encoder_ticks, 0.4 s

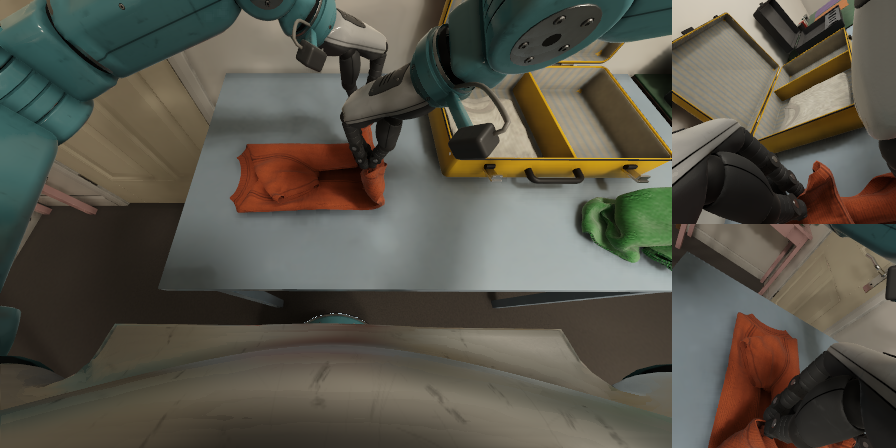R joints 135 37 -108 129 89 -48 33, 423 -47 139, 0 -8 -100, 46 88 -7, 0, tips 15 42 125, 22 51 126, 4 45 124. L joints 101 23 -76 98 77 -60 19, 553 -42 139, 1 -13 -99, -54 83 -11, 0, tips 15 -37 126, 22 -51 126, 4 -53 127. Torso joints 162. Base. Head 1 66. Camera 194 1 410, 41 0 -91, 1 -100 0
3585,2470,824,3521,3065,1498,2420,0,15,42,125,22,51,126,4,45,124,3192,2308,1184,3159,2925,1366,2268,0,15,-37,126,22,-51,126,4,-53,127,162,0,0,2048,2055,2798

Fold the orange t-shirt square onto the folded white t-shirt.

3625,2365,855,3456,3127,1467,2442,0,16,54,120,20,42,122,5,43,123,3186,2393,1231,3205,2981,1374,2227,0,17,-54,120,21,-42,122,4,-47,124,162,0,0,2048,2055,2798
